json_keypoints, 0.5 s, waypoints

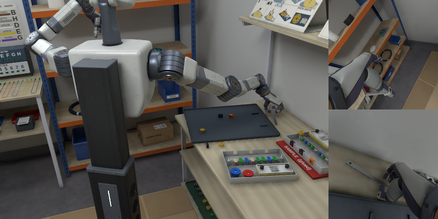R 587 -666 8, 0 0 -100, 9 -100 0, 11, tips 17 28 107, 18 65 108, 6 43 74, -10 40 66, -21 39 60. L 551 297 464, 0 0 -100, -100 0 0, 96, tips 15 12 123, 21 -106 124, 4 -106 125, -13 -107 122, -28 -104 102. Base. Camera -1025 -497 814, 86 25 -44, 25 -97 -6
{"right": {"points": [587.8, -665.6, 128.4, 585.9, -650.2, 8.3, 588.7, -681.4, 8.4], "thumb": [17.2, 28.0, 106.8], "index": [17.7, 65.3, 108.1], "middle": [6.2, 43.5, 74.2], "ring": [-9.7, 39.9, 66.3], "little": [-21.3, 39.2, 59.7]}, "left": {"points": [551.4, 296.9, 584.1, 493.4, 296.8, 464.2, 609.4, 296.8, 464.1], "thumb": [15.1, 12.0, 123.1], "index": [21.1, -105.7, 124.2], "middle": [4.0, -106.2, 125.3], "ring": [-12.5, -106.9, 121.5], "little": [-28.1, -104.4, 102.2]}, "base": [0.0, 0.0, 0.000]}

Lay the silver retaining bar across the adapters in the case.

{"right": {"points": [587.6, -665.8, 112.1, 585.7, -650.5, -8.0, 588.5, -681.5, -7.9], "index": [17.6, 65.4, 108.1], "middle": [6.0, 43.6, 75.0], "ring": [-10.6, 39.9, 65.8], "little": [-20.6, 39.2, 59.3]}, "left": {"points": [551.5, 296.9, 584.1, 493.4, 296.8, 464.1, 609.4, 296.8, 464.0]}, "base": [0.0, -0.1, 0.000]}
